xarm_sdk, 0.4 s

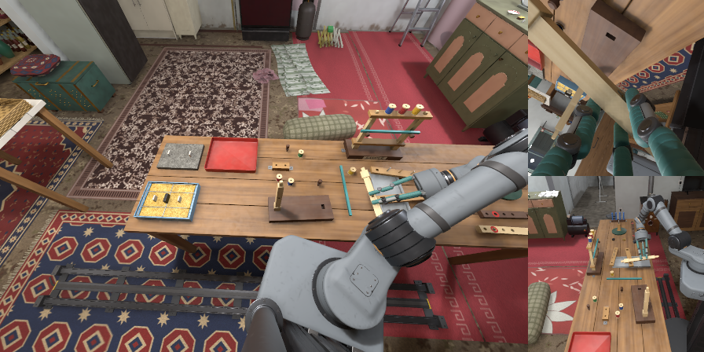R 409 -119 215, -29 74 -61, -5 -65 -76, 33. Base. Camera 5 191 855, 49 17 -86, 32 -95 0
arm.set_servo_cartesian([409.3, -119.2, 214.8, -129.0, 13.0, 11.1])
arm.set_gripper_position(216)
base.move(0.0, 0.0, 0.0)

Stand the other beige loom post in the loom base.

arm.set_servo_cartesian([409.4, -73.0, 223.3, -123.8, 27.8, 3.9])
arm.set_gripper_position(158)
base.move(0.0, 0.2, 0.0)
